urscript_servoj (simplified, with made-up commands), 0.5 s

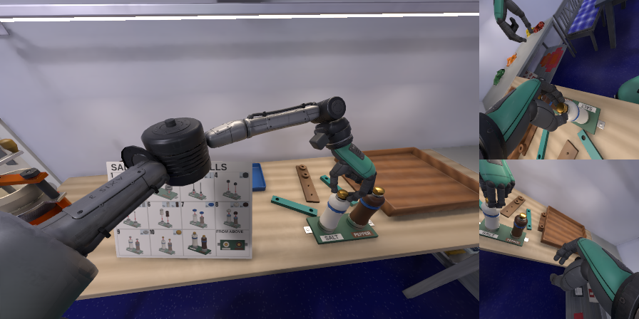R joints 103 116 -77 127 92 -74 13, 342 -445 270, -1 0 -100, 100 -1 -1, 28, tips 15 25 125, 24 68 125, 7 68 125, -10 40 66, -22 39 60. L joints 93 -4 -86 55 118 -72 -59, 461 -182 179, -1 0 -100, 40 92 -1, 21, tips 16 -28 124, 24 -65 126, 7 -63 125, -9 -40 59, -21 -40 54. Torso joints 291. Base. Camera 122 19 510, 78 19 -60, 22 -98 -2
right: servoj([1.8047, 2.0204, -1.3375, 2.2190, 1.6036, -1.2833, 0.2208])
right: rq_move(181)
right: set_thumb([0.015, 0.025, 0.125])
right: set_index([0.024, 0.068, 0.125])
right: set_middle([0.007, 0.068, 0.125])
right: set_ring([-0.010, 0.040, 0.066])
right: set_little([-0.022, 0.039, 0.060])
left: servoj([1.6273, -0.0644, -1.4923, 0.9609, 2.0593, -1.2653, -1.0231])
left: rq_move(198)
left: set_thumb([0.016, -0.028, 0.124])
left: set_index([0.024, -0.065, 0.126])
left: set_middle([0.007, -0.063, 0.125])
left: set_ring([-0.009, -0.040, 0.059])
left: set_little([-0.021, -0.040, 0.054])
set_torso([0.291])
set_base([0.000, 0.000, 0.0000])

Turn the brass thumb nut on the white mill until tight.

right: servoj([1.8072, 2.0202, -1.3323, 2.2169, 1.6074, -1.2885, 0.2191])
right: rq_move(183)
right: set_thumb([0.014, 0.026, 0.124])
right: set_little([-0.021, 0.039, 0.059])
left: servoj([1.8471, 0.1186, -1.7482, 1.4662, 1.6510, -0.8058, 0.2416])
left: rq_move(185)
left: set_thumb([0.016, -0.026, 0.124])
left: set_index([0.024, -0.069, 0.126])
left: set_middle([0.007, -0.066, 0.125])
left: set_ring([-0.009, -0.040, 0.060])
left: set_little([-0.021, -0.040, 0.055])
set_torso([0.289])
set_base([0.000, 0.000, 0.0001])
